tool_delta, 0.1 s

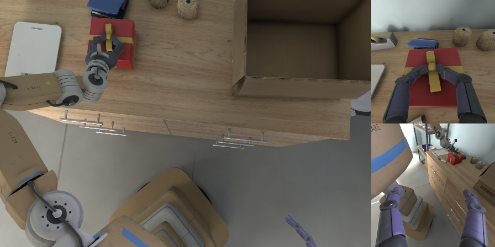R 202 726 -194, -76 46 46, 54 4 84, 126, tips 0 -74 146, 0 74 147. L -245 942 394, 4 57 82, 100 2 -6, 10, tips 0 12 145, 0 -15 146. Camera 1877, 0 99 13, 100 0 0

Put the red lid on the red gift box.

R500501500 L501500500500499500490t500488495i500518492
